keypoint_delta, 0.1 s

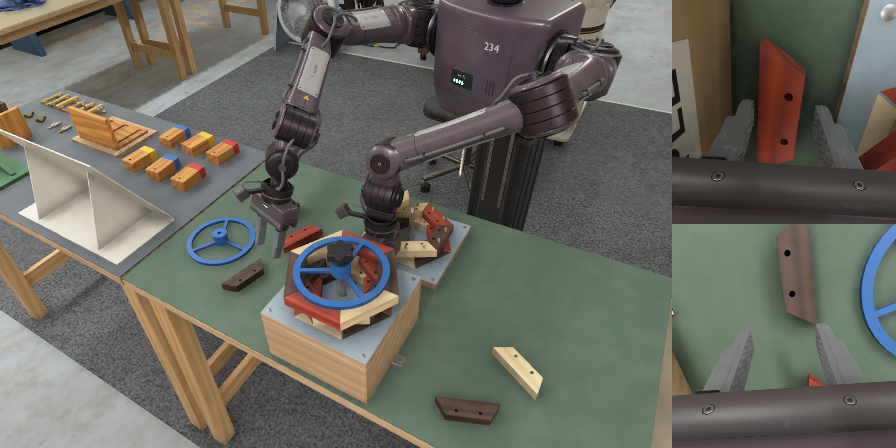R -193 745 794, -25 94 -22, -67 0 74, 52. L 45 802 745, -8 99 -14, 50 17 85, 49. Base. Camera 822, -4 65 76, 100 5 0

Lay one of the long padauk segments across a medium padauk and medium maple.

R463516485493494489490494486 L500500500
